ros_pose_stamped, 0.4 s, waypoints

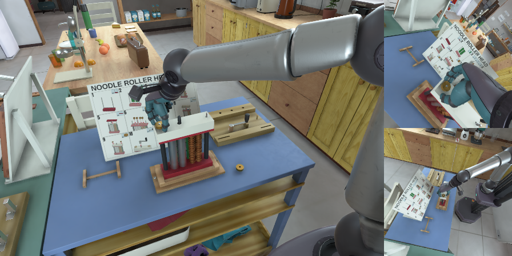R 532 279 241, -2 -1 -100, 95 31 -2, 37, tips 15 21 124, 23 73 126, 6 72 125, -10 40 65, -22 39 59. Base. Camera -16 361 645, 75 -25 -61, -34 -94 -3
pose: {position: {x: 0.5325, y: 0.2794, z: 0.2412}, orientation: {x: -0.588, y: -0.809, z: 0.009, w: 0.004}}
gripper: {position: 0.0367}
thumb: {thumb_x: 0.0150, thumb_y: 0.0207, thumb_z: 0.1240}
index: {index_x: 0.0235, index_y: 0.0727, index_z: 0.1257}
middle: {middle_x: 0.0062, middle_y: 0.0722, middle_z: 0.1249}
ring: {ring_x: -0.0097, ring_y: 0.0398, ring_z: 0.0648}
little: {little_x: -0.0216, little_y: 0.0393, little_z: 0.0592}
base: {forward: 0.0000, left: 0.0000, turn_left: 0.000}

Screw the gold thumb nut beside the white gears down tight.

pose: {position: {x: 0.5340, y: 0.2793, z: 0.2420}, orientation: {x: -0.485, y: -0.875, z: 0.001, w: 0.000}}
gripper: {position: 0.0371}
thumb: {thumb_x: 0.0153, thumb_y: 0.0209, thumb_z: 0.1240}
index: {index_x: 0.0235, index_y: 0.0727, index_z: 0.1247}
middle: {middle_x: 0.0061, middle_y: 0.0717, middle_z: 0.1244}
ring: {ring_x: -0.0098, ring_y: 0.0399, ring_z: 0.0650}
little: {little_x: -0.0214, little_y: 0.0394, little_z: 0.0594}
base: {forward: 0.0000, left: 0.0002, turn_left: 0.000}
